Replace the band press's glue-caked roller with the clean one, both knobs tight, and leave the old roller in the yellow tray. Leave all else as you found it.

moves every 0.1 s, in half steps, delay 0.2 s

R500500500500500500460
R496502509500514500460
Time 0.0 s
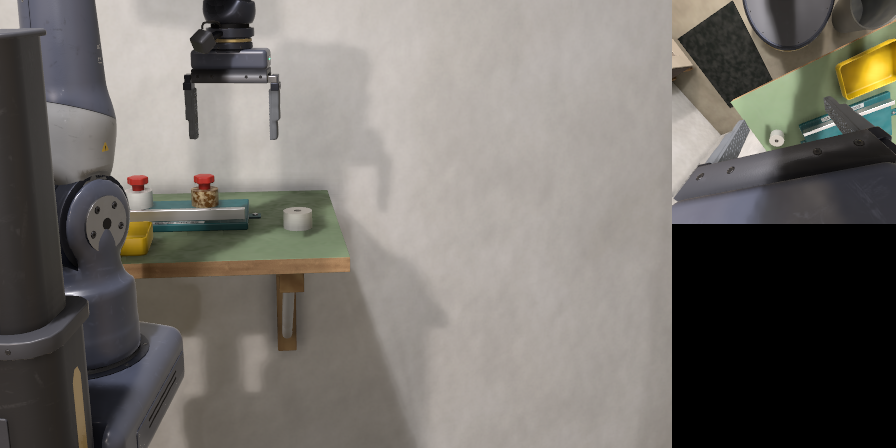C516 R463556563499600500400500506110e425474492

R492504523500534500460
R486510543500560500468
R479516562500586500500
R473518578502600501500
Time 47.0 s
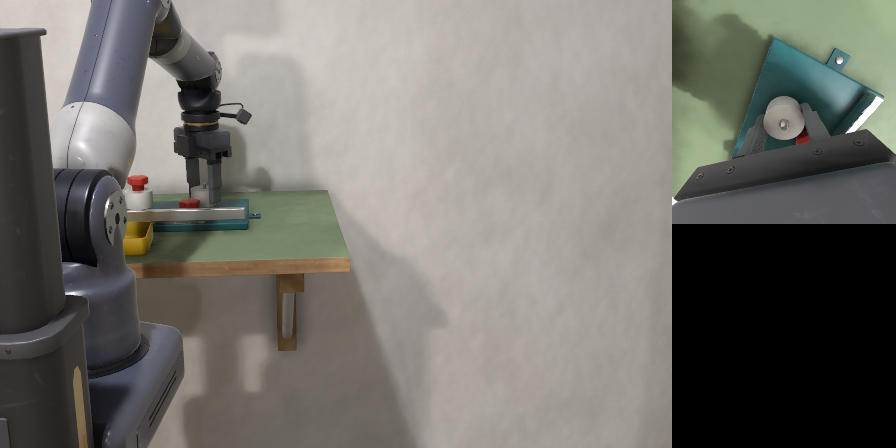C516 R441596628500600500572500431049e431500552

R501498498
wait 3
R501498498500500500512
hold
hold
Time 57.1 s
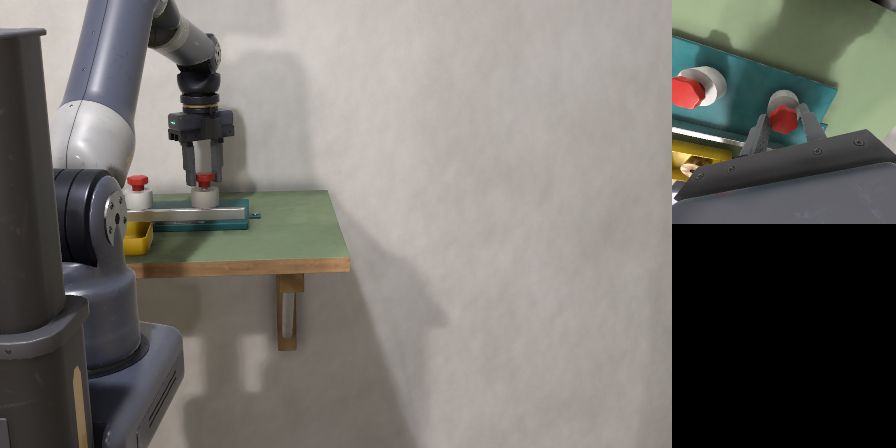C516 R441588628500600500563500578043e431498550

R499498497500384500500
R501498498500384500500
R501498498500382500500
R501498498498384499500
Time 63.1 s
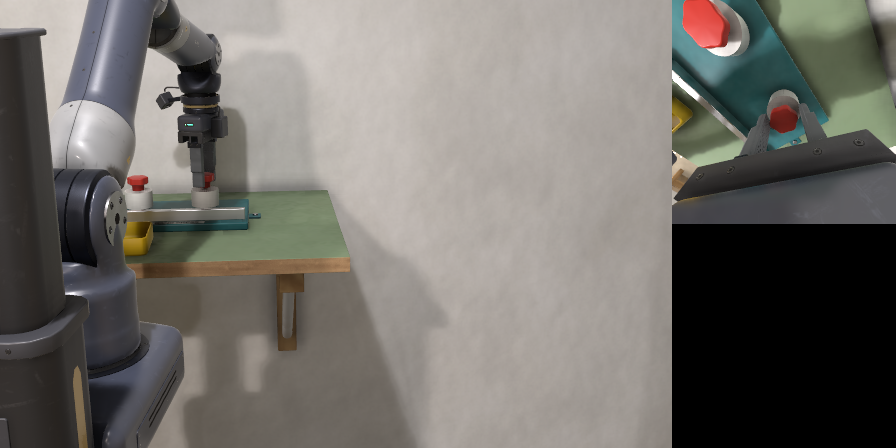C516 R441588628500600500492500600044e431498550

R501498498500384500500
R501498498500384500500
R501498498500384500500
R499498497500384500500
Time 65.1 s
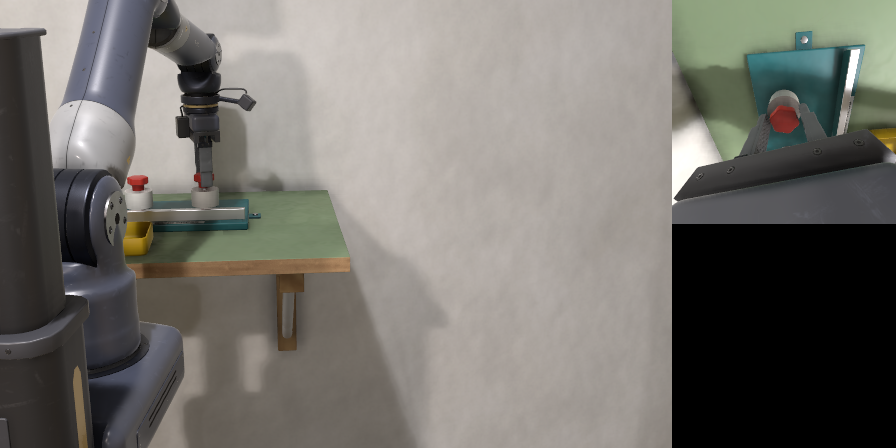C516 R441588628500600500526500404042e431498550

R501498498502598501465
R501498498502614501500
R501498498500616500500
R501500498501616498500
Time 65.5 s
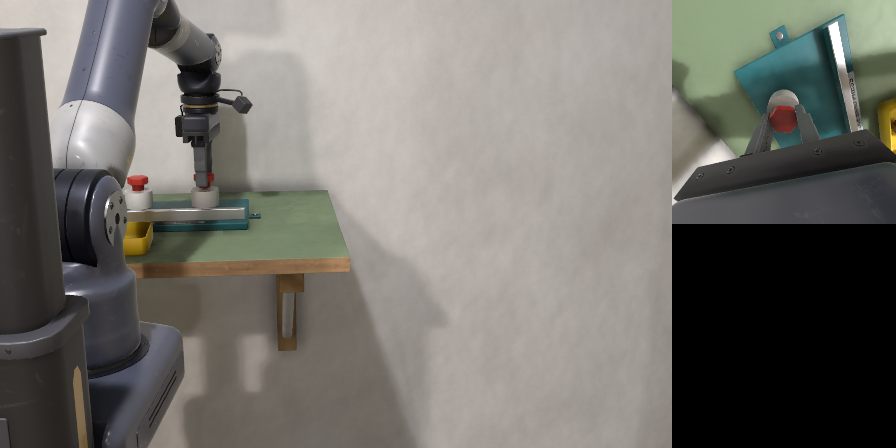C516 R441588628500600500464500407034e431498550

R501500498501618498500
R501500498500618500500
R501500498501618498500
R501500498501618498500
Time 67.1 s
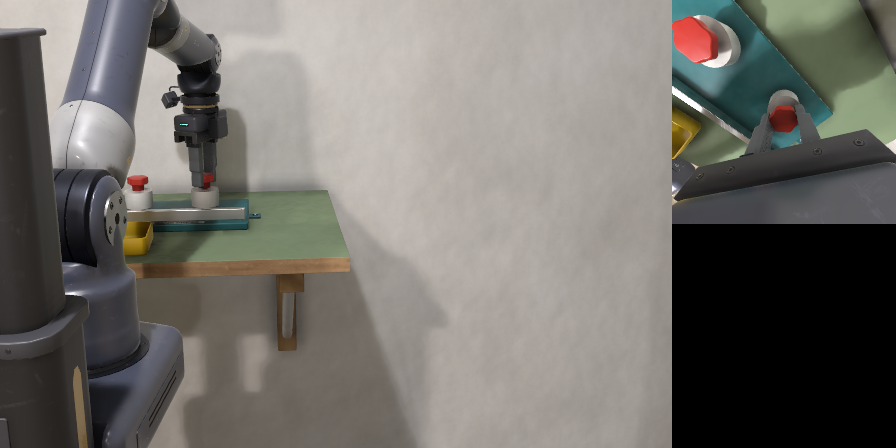C516 R441588628500600500558500581034e431498550

R501500498500608500500
R501500498500568500500
R501500498501524498500
hold
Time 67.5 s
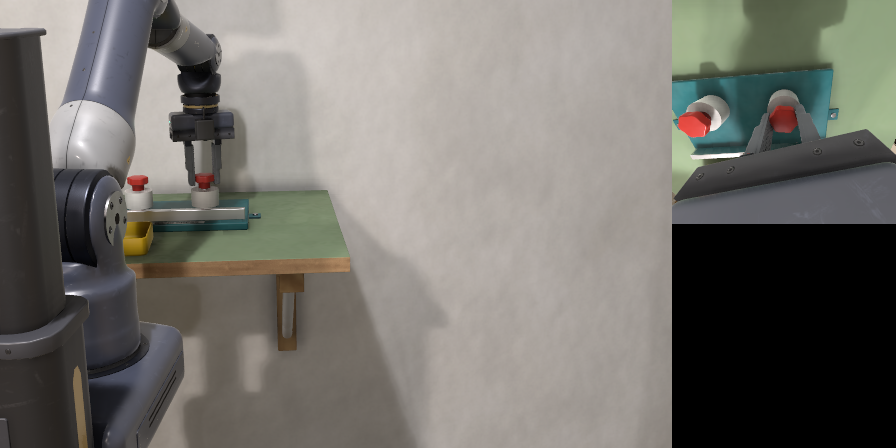C516 R441588628500600499599500512034e431498550

hold
R501500498500488500510
R501500498500470500509
R501500498501436498500
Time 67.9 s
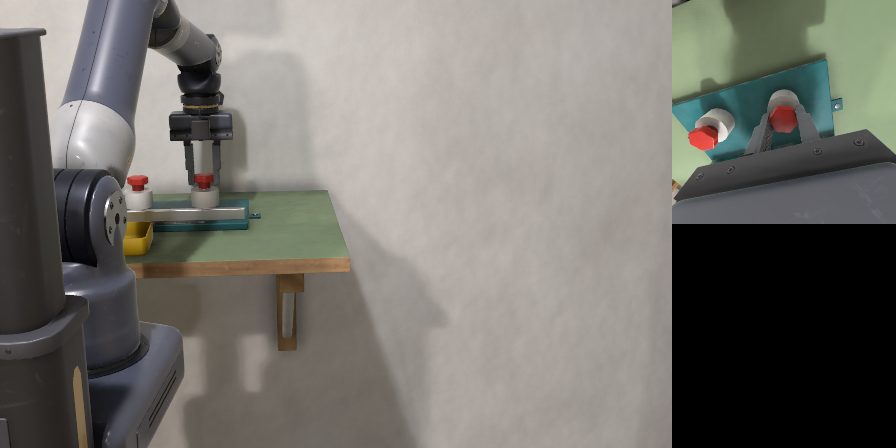C516 R441588628500600499599501513035e431498550

R499498497501402498500
R499496497500388500500
R501498498500384500500
R501498498500384500500
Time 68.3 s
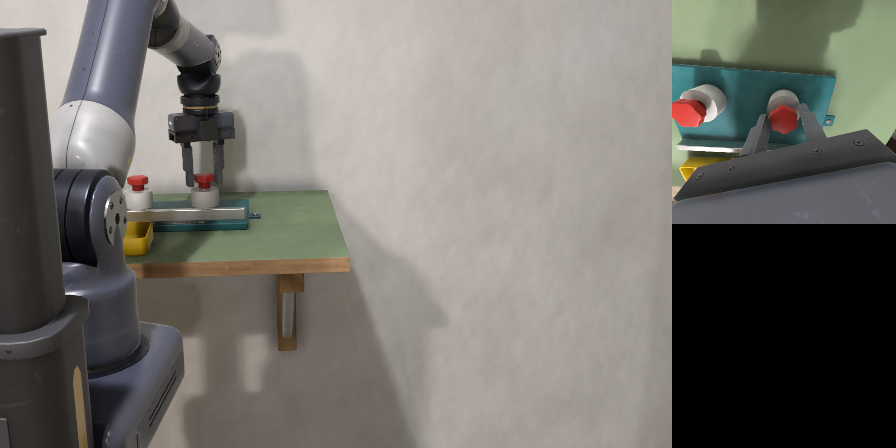C516 R441588628500600500579500562043e431498550

R501498498500384500500
R501498498500384500500
R501498498500384500500
R499498497498384499500
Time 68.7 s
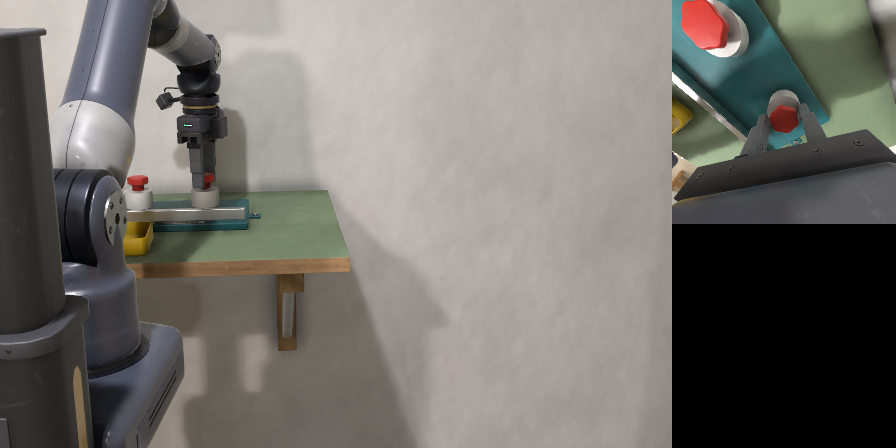C516 R441588628500600500493500600043e431498550

R499498497498384499500
R501498498500382500500
R501498498500382500500
R501498498500384500500
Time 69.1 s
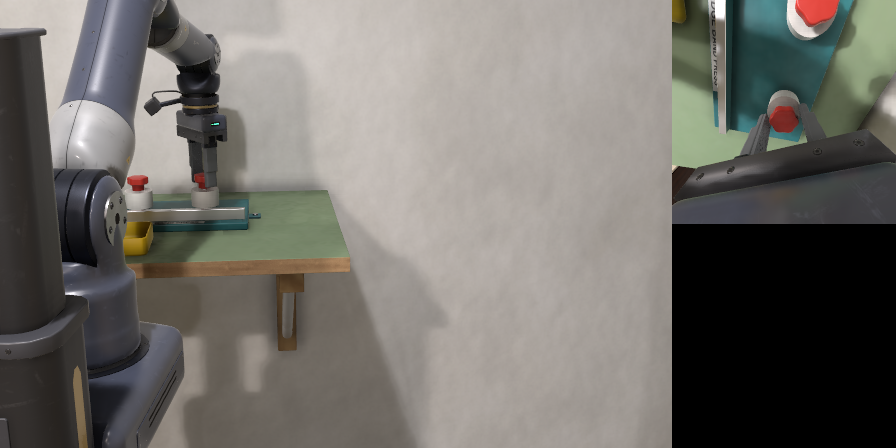C516 R441588628500600500419500559043e431498550

R499498497498384499500
R501498498498384499500
R500500500500382500500
R501500498500386500500
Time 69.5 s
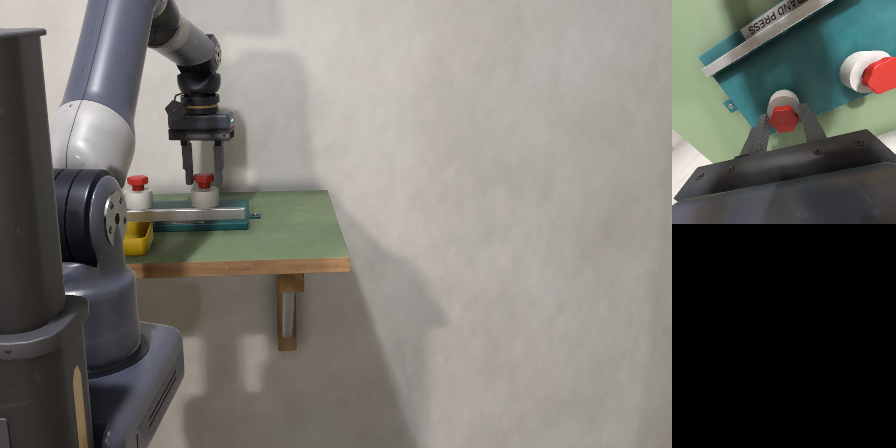C516 R441588628500600500401500486043e431498550

R499498497500384500500
R499498497500382500500
R501498498498386499500
R501498498498386499500
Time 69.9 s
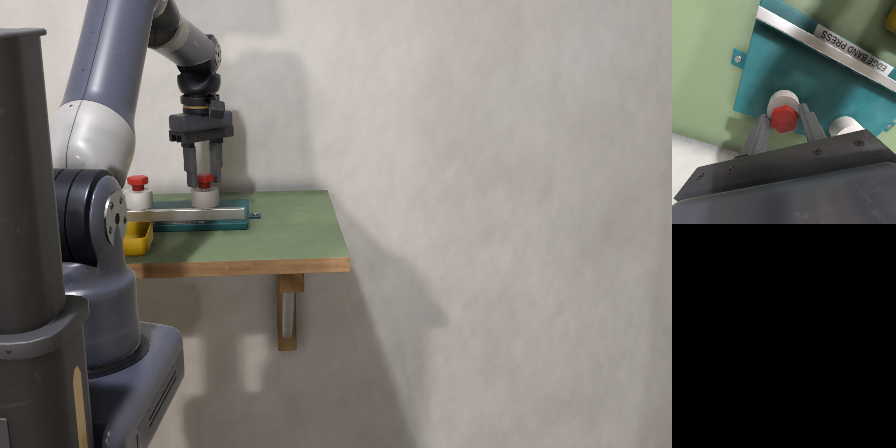C516 R441588628500600500447500415043e431498550

R499498497500390500500
R499498497500432500500
R501498498500478500500
hold
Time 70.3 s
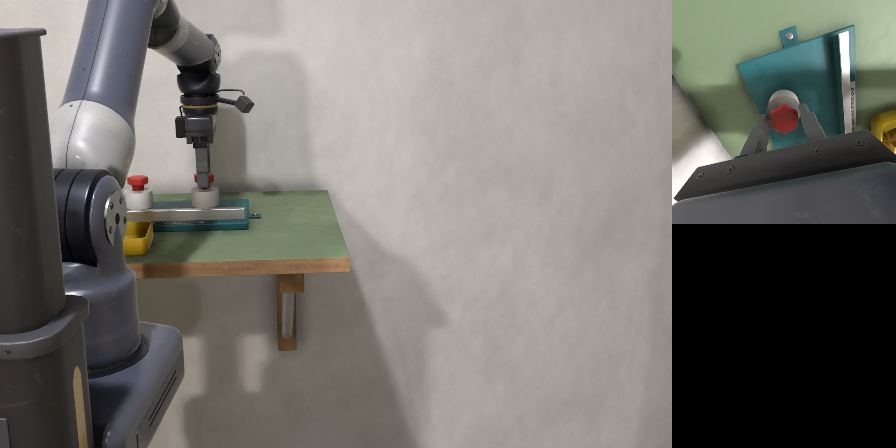C516 R441588628500600500526500404043e431498550

hold
R501498498500512500460
R502498497500528500460
R502500497502564501460
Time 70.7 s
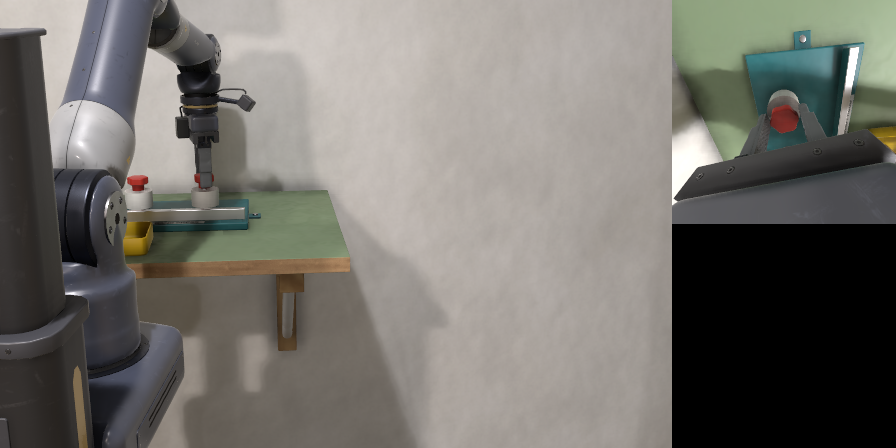C516 R441588628500600500527500404043e431498550

R499500497502598501464
R499500497500612500500
R501500498502616501500
R501500498502616501500
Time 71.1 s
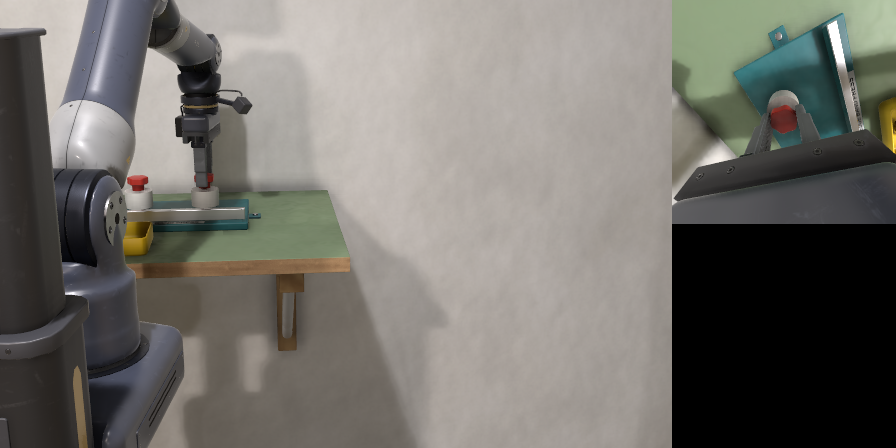C516 R441588628500600500473500404034e431498550

R501500498500618500500
R501500498501618498500
R501500498501616498500
R501500498500614500500
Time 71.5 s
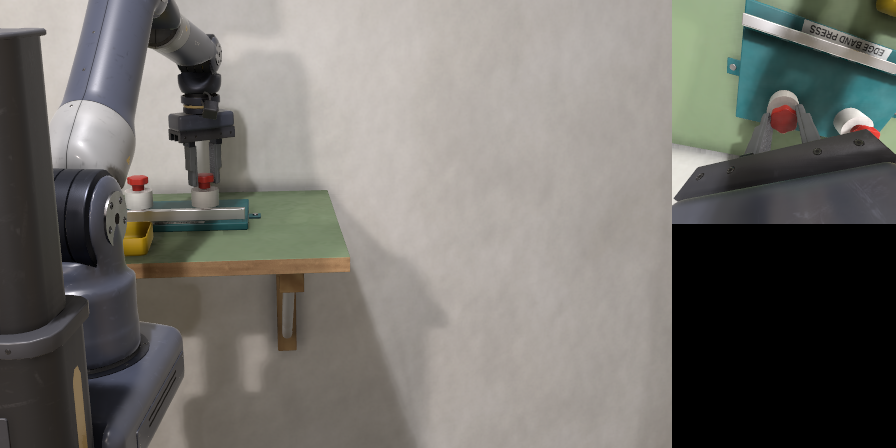C516 R441588628500600500408499460034e431498550

R501500498501616498500
R501500498501616498500
R501500498500614500500
R501500498500614500500
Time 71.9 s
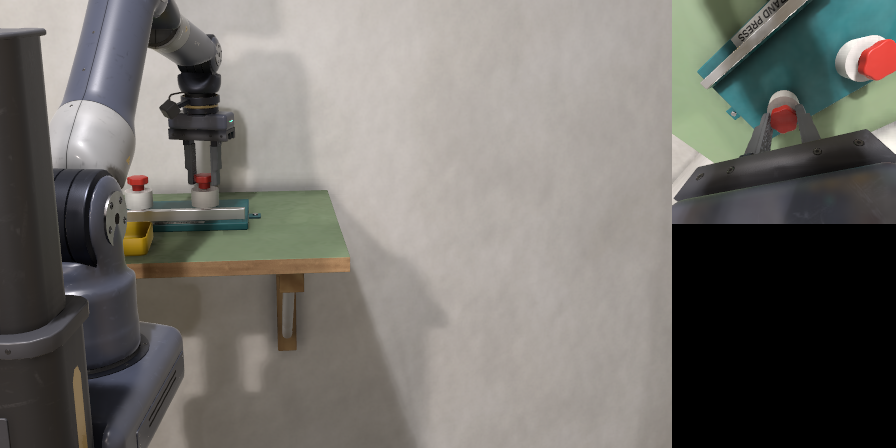C516 R441588628500600500410500544034e431498550

R501500498501616498500
R501500498501616498500
R501500498500616500500
R501500498500618500500
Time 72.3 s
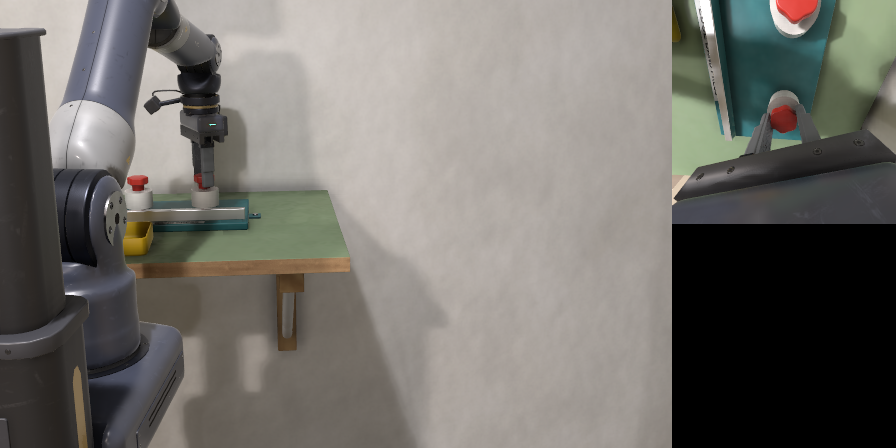C516 R441588628500600500475500597034e431498550

R501500498501616498500
R501500498501616498500
R501500498500616500500
R502500497501616498500
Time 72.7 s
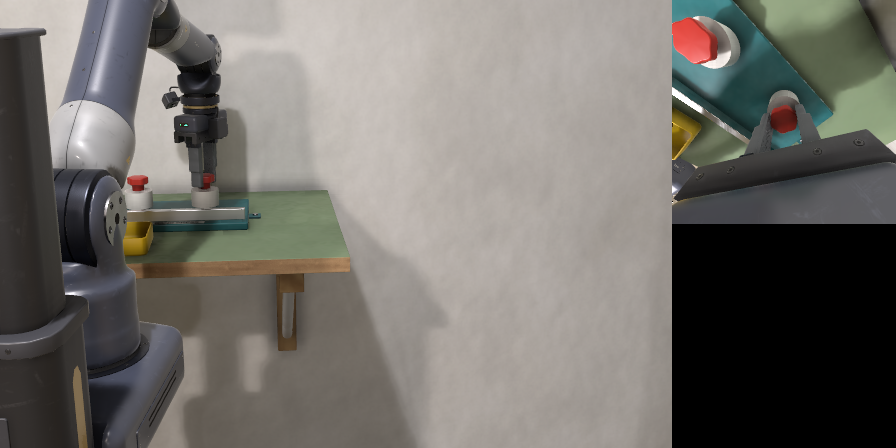C516 R441588628500600500558500581034e431498550

R502500497501608498500
R502500497500568500500
R501500498500524500500
R501500498501504498500
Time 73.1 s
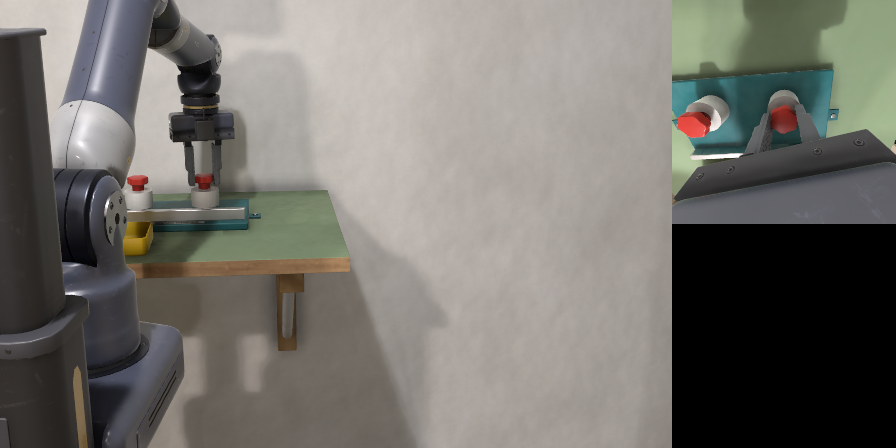C516 R441588628500600500599500515034e431498550

hold
hold
R502500497500488500510
R502500497500470500509
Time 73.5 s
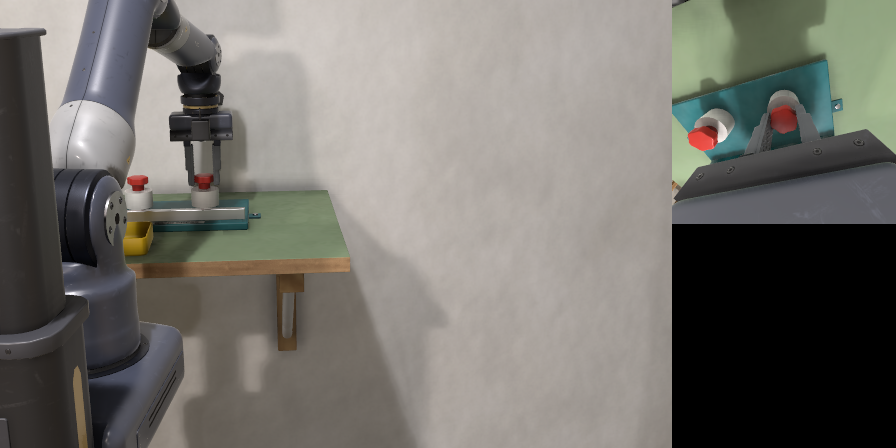C516 R441588628500600500599500511035e431498550

R501498498501438498500
R498498499501408498500
R498498499500394500500
R501498498500390500500
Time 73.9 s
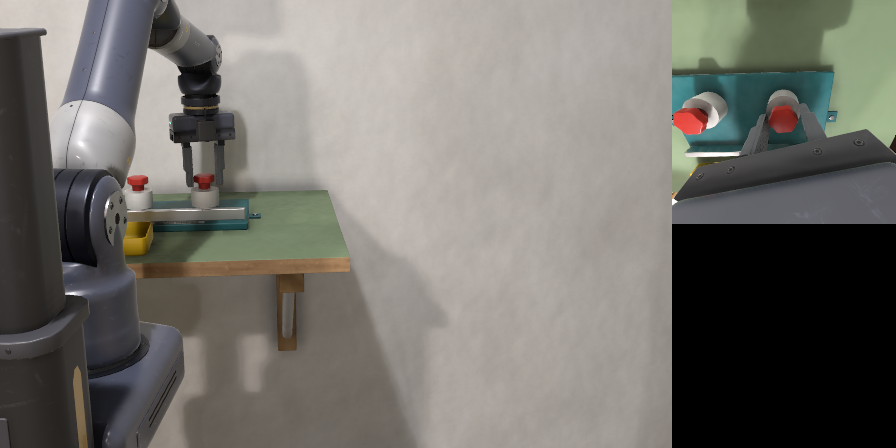C516 R441588628500600500580500560043e431498550

R501498498500390500500
R501498498500390500500
R501498498500390500500
R501498498500390500500
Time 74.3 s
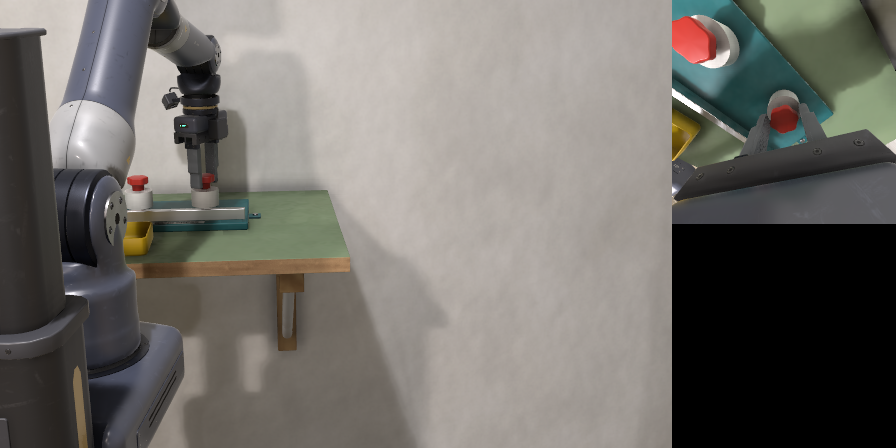C516 R441588628500600500519500598043e431498550

R499498497500390500500
R499498497500388500500
R501498498500388500500
R501498498498390499500
